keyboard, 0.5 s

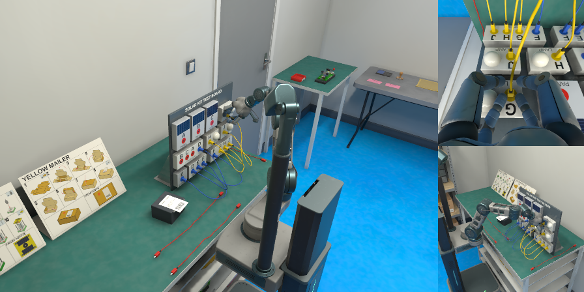R 95 924 1769, -58 71 40, -82 -50 -30, 35, tips 0 -29 158, 28 0 158, 0 25 158, -25 0 158. Base. Camera 1214, 2 53 85, 100 -4 0

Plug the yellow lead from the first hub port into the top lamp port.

> d10 r8 s6 i6 j8 x2 middle 0 -6 -1 ring 6 0 -2
